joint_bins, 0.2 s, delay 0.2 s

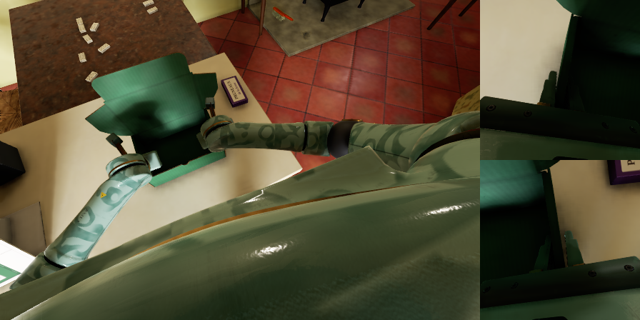R joints 33 19 -68 93 30 -91 88, 455 -76 25, 54 -3 -84, 9 -99 10, 18. L joints 18 27 -50 104 23 -89 82, 442 167 31, 57 9 -82, 5 -100 -8, 13. Torso joints 396. Base. Camera 96 -22 628, 36 -14 -92, -38 -93 0

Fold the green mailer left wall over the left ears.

128 128 128 128 128 128 128 41 128 127 128 128 128 127 130 55 128 128 128 128
